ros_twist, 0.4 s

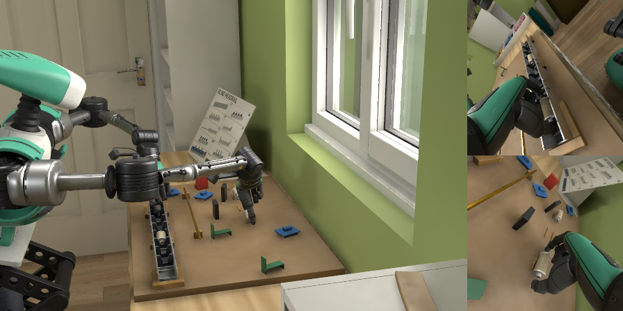R 690 -19 39, 17 0 -99, 0 100 0, 44, tips 15 6 125, 15 87 125, 6 44 74, -10 40 66, -21 39 60. L 429 76 46, 15 -2 -99, -1 100 -2, 34, tips 14 -13 124, 15 -78 125, 6 -45 62, -10 -43 56, -22 -42 50. Base. Camera 393 -1501 686, 16 94 -30, 98 -18 -4

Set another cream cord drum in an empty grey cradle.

right_twist: {linear: {x: 0.001, y: 0.000, z: -0.001}, angular: {x: 0.00, y: 0.00, z: 0.00}}
right_gripper: {position: 0.037}
right_thumb: {thumb_x: 0.001, thumb_y: 0.009, thumb_z: 0.001}
right_index: {index_x: 0.001, index_y: -0.014, index_z: 0.001}
right_middle: {middle_x: 0.000, middle_y: 0.000, middle_z: 0.000}
right_ring: {ring_x: 0.000, ring_y: 0.000, ring_z: 0.000}
right_little: {little_x: 0.000, little_y: 0.000, little_z: 0.000}
left_twist: {linear: {x: 0.000, y: 0.000, z: 0.002}, angular: {x: 0.00, y: 0.00, z: 0.00}}
left_gripper: {position: 0.020}
left_thumb: {thumb_x: -0.002, thumb_y: 0.028, thumb_z: 0.003}
left_index: {index_x: -0.003, index_y: -0.027, index_z: 0.002}
left_middle: {middle_x: 0.000, middle_y: 0.000, middle_z: 0.000}
left_ring: {ring_x: 0.000, ring_y: 0.000, ring_z: 0.000}
left_little: {little_x: 0.000, little_y: 0.000, little_z: 0.000}
cmd_vel: {linear: {x: 0.000, y: 0.000}, angular: {z: 0.000}}
